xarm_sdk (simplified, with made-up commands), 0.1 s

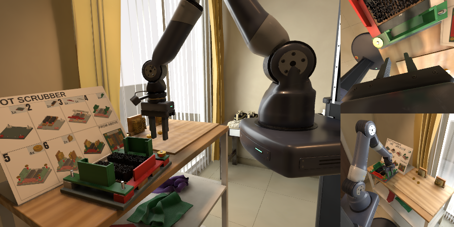R 431 -126 91, 0 0 -100, 81 -59 0, 39. Base. Camera 417 587 314, -4 -98 -20, -100 5 -6
arm.set_servo_cartesian([431.3, -126.3, 90.7, -180.0, -0.2, 54.2])
arm.set_gripper_position(301)
base.move(0.0, 0.0, 0.0)

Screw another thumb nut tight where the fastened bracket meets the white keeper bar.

arm.set_servo_cartesian([438.7, -162.7, 91.2, -180.2, 0.2, 63.7])
base.move(0.0, 0.1, 0.0)
